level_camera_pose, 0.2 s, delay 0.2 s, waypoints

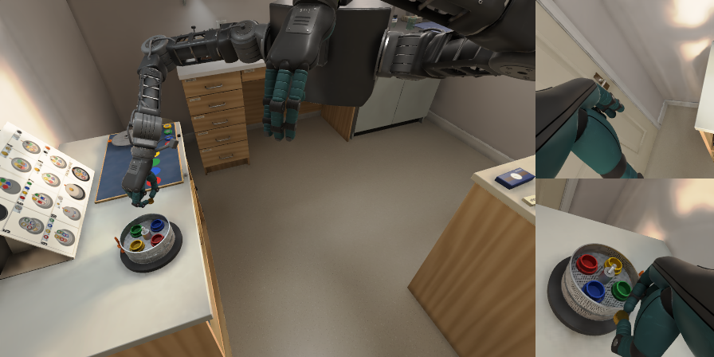R -382 579 559, 0 100 -1, -36 -1 -93, 4, tips 18 32 106, 18 59 108, 6 44 68, -10 41 61. L 23 199 378, 0 100 0, 42 0 91, 96, tips 15 12 123, 21 -106 124, 4 -106 125, -13 -107 122. Base. Camera 1537, -3 67 75, 100 4 0
R405645390500600499464499407004t500500500i500500500m500500500r500500500 L506550345500600500542500591096t500500500i500500500m500500500r500500500 B500500500

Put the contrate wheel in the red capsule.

R412645367500600499470499405002t501501499i500497499
